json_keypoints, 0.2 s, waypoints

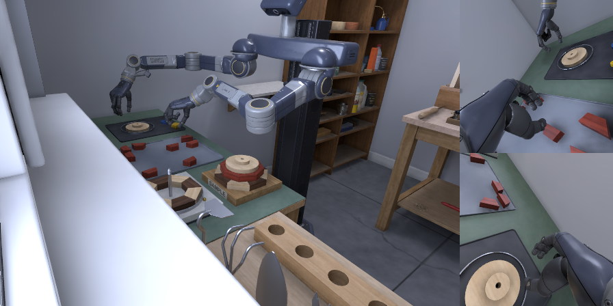R 577 -477 103, 0 0 -100, 86 50 0, 45, tips 15 17 124, 24 77 125, 7 77 125, -10 40 66, -22 39 59. L 460 -174 114, 19 -18 -97, -71 65 -26, 23, tips 15 -28 124, 24 -67 125, 7 -66 125, -10 -40 66, -22 -39 59. Base. Camera 987 905 533, -55 -72 -42, -81 59 4
{"right": {"points": [576.4, -477.6, 222.7, 548.5, -493.4, 102.6, 604.6, -460.8, 102.8], "thumb": [15.0, 17.0, 124.3], "index": [23.9, 76.8, 125.4], "middle": [6.7, 76.9, 125.4], "ring": [-9.9, 40.1, 65.8], "little": [-21.5, 38.7, 59.4]}, "left": {"points": [436.9, -153.2, 229.5, 444.5, -160.2, 108.0, 475.4, -188.6, 119.3], "thumb": [14.8, -27.7, 124.5], "index": [23.9, -66.5, 125.1], "middle": [6.7, -65.8, 125.2], "ring": [-9.9, -40.1, 66.1], "little": [-21.6, -39.1, 59.3]}, "base": [0.0, 0.0, 0.000]}

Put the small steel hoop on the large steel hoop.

{"right": {"points": [569.8, -502.2, 211.5, 540.6, -515.2, 91.4, 599.2, -487.9, 91.6], "thumb": [14.9, 17.2, 124.3], "index": [23.8, 76.3, 125.4], "middle": [6.7, 77.0, 125.4], "ring": [-9.9, 40.1, 65.9], "little": [-21.3, 38.8, 59.4]}, "left": {"points": [443.4, -197.4, 220.2, 454.5, -210.0, 99.4, 482.0, -241.2, 113.1], "thumb": [14.9, -27.4, 124.5], "index": [24.0, -66.7, 125.1], "middle": [6.8, -66.0, 125.2], "ring": [-9.9, -40.3, 66.4], "little": [-20.9, -39.1, 59.2]}, "base": [0.0, 0.1, 0.000]}
